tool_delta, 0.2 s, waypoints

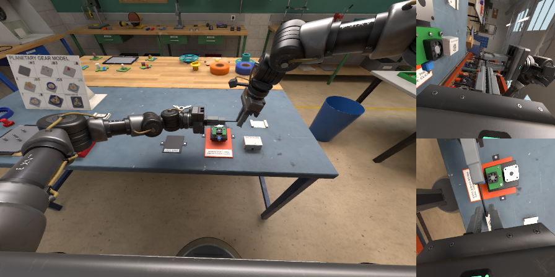R 126 364 427, -26 97 1, 4 0 100, 17. L 57 366 430, 100 0 -3, 0 -100 -4, 3. Base. Head 1 48. Camera 523, 0 74 68, 100 0 0

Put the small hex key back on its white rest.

R506500499500527500500 L500500500500500526497 B500500500
